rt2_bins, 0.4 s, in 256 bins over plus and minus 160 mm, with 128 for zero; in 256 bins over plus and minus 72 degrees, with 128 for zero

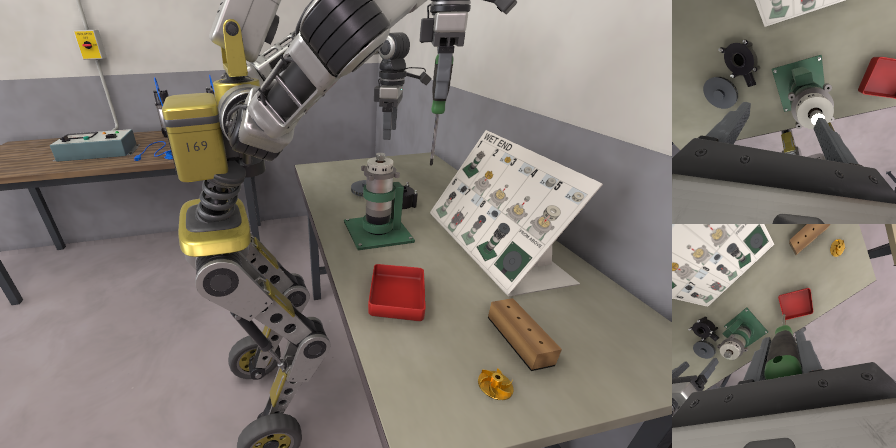R 374 -314 449, -1 0 -100, -49 -87 1, 32. L 433 -4 293, 0 0 -100, -57 -82 -1, 90. Base. Camera -27 -910 565, 27 83 -49, 95 -32 -2

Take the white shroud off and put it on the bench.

0 128 128 128 128 128 128 202 95 96 118 128 128 109 47 128 128 128
